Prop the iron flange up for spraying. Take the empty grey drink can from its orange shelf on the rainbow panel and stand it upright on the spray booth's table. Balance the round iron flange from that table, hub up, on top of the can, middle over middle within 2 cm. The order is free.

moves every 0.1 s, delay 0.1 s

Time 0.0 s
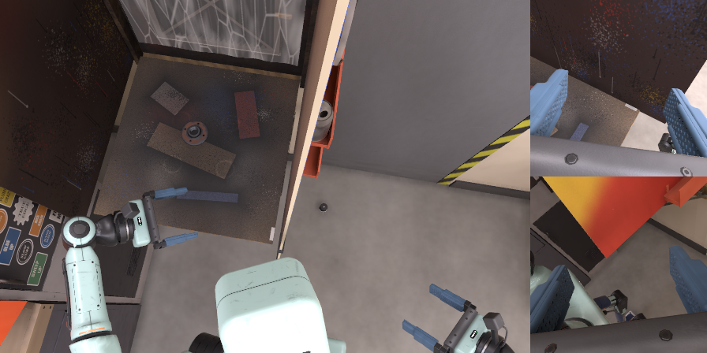C573 R579741249432549554569518571094e575727159 L455740300588539528526511404094e429718212

hold
R500497500e494493504 L500497500
R500490501e486481509 L500490501e505488502
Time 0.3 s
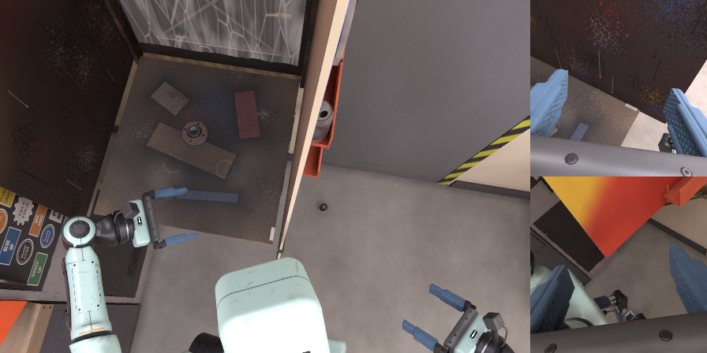C573 R579741249432549554569518571094e575727159 L455740300588539528526511404094e429718212

R500480502e479468515 L500479501e507478504
R500471503501500500500e477460519 L500471503501500500500e509470505
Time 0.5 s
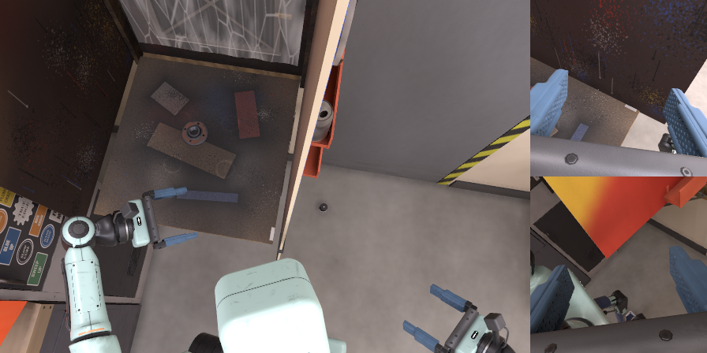C573 R579740249432549554569518570094e573726160 L455739299588539529526511404094e429717212

R501466503e478459520 L501466503e509467504
R501468502e481462519 L501468502e508468504
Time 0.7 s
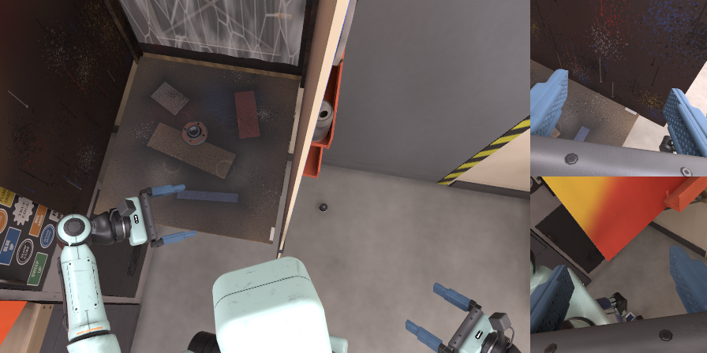C573 R579734250432549555569517571094e569719163 L456733300588539529526512404094e431713213

R500472500e483466518 L500471500e507470503
R500478499e483469517 L500477499e507472503
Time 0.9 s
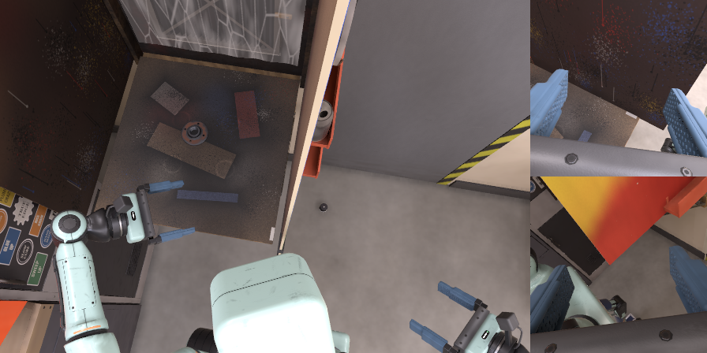C573 R579729250432549555569517570094e566713166 L456728300588539529526512404094e432707214

R499485498499500500500e483474517 L499486498499500500500e507477502
Re487483513 Le506485502
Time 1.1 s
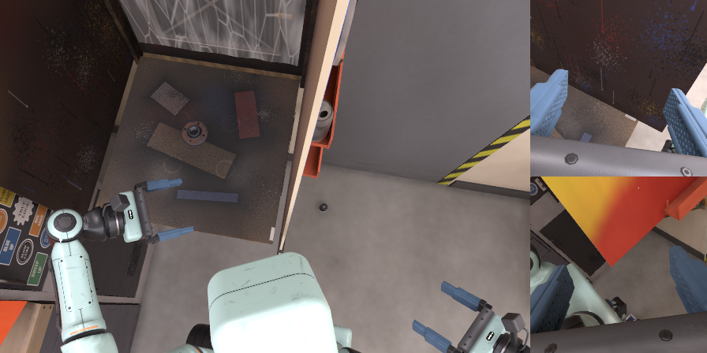C573 R579725250432549555569517571094e563707169 L456724300588539529526512404094e433703214

R500499499 L500501499
hold
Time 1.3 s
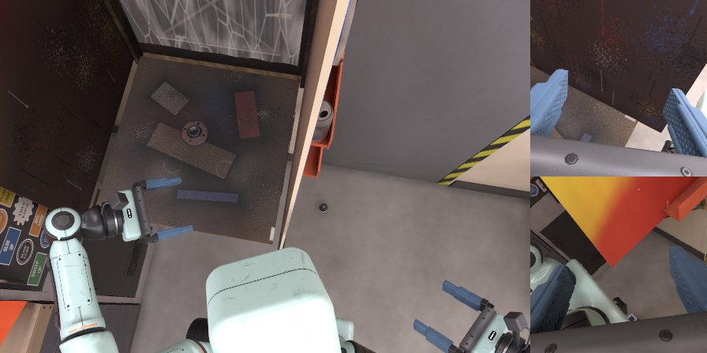C573 R579724250432549554569518570094e560704172 L456723301587539529526511404094e434699214

hold
hold
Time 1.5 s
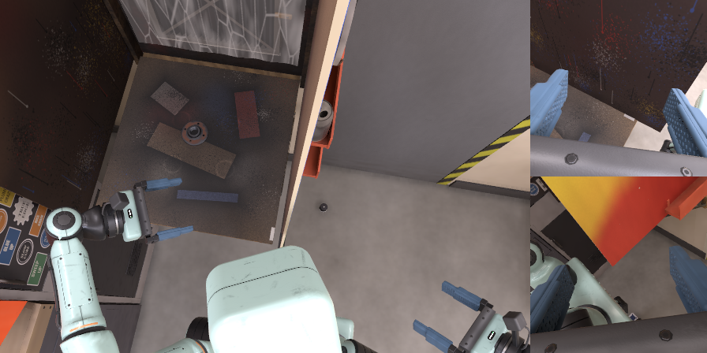C573 R579724249432549554569518570094e560703172 L455724300588539528526511404094e435699214

R500499502
R500500504
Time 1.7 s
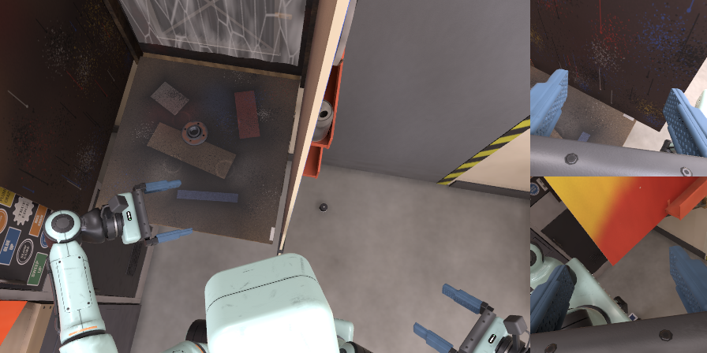C573 R579724249432549554569517570094e560703172 L455723299588539529526512404094e435699214

R497500508500499500500
R494499515501498500500
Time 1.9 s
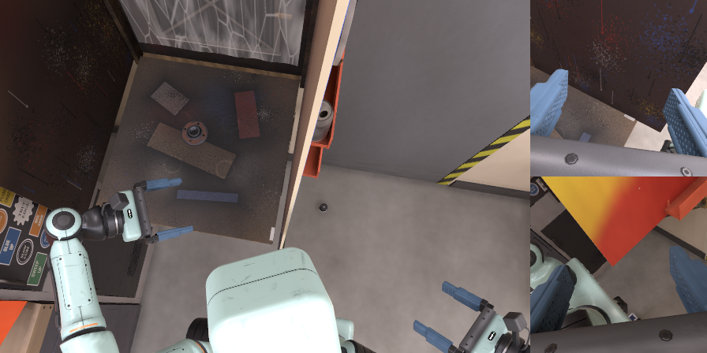C573 R579724250432549554569518570094e560703172 L456723300588539528526511404094e435699215

R489498531502496500500
R484498546502495500500
